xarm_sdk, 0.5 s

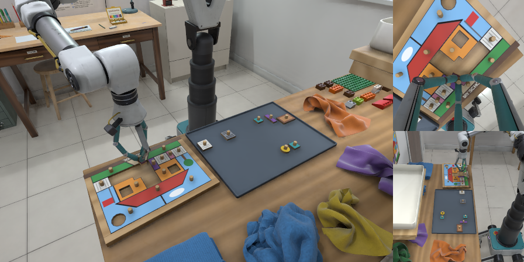R 408 -482 789, 0 0 -100, -98 -21 0, 7, tips 0 -9 198, 8 5 199, -9 5 199. Base. Camera 912 -582 1288, -66 39 -64, 52 86 -1
arm.set_servo_cartesian([408.0, -481.5, 788.7, 179.8, 0.1, -78.2])
arm.set_gripper_position(32)
arm.move_thumb(0.0, -8.7, 198.3)
arm.move_index(7.9, 5.2, 198.6)
arm.move_middle(-9.5, 5.1, 198.8)
base.move(0.0, 0.0, 0.0)

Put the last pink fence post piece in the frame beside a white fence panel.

arm.set_servo_cartesian([408.1, -571.7, 772.3, 180.0, -0.2, -91.7])
arm.set_gripper_position(0)
arm.move_thumb(0.0, 2.5, 194.3)
arm.move_index(-9.7, -4.1, 190.7)
arm.move_middle(7.8, -5.5, 190.8)
base.move(0.0, 0.1, 0.0)
